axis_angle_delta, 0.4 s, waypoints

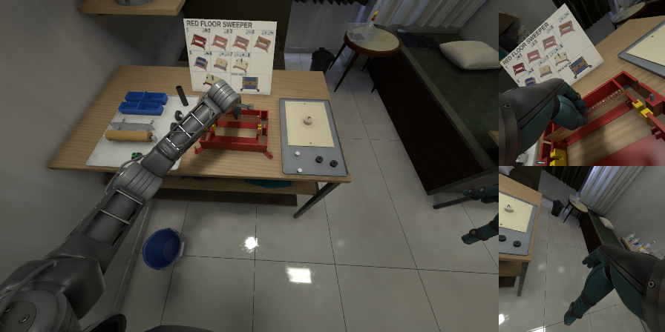R 450 -410 1077, -1 0 -100, 96 -29 -1, 96, tips 15 -12 123, 21 106 124, 4 106 125, -13 107 122. L 710 242 918, 6 2 -100, -97 -25 -6, 0, tips 15 -41 124, 24 -55 125, 6 -55 125, -10 -43 56. Base. Head 19 61. Camera 222 21 1443, 45 15 -88, 32 -95 0

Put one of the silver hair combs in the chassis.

right position: 0.0 0.0 0.0
left position: 0.0 0.0 -0.5; thumb: 0.1 -0.7 -0.3; index: -0.1 0.4 -0.1; middle: 0.0 0.3 -0.1; ring: 0.0 0.0 0.0
base: 0.0 0.0 0.0
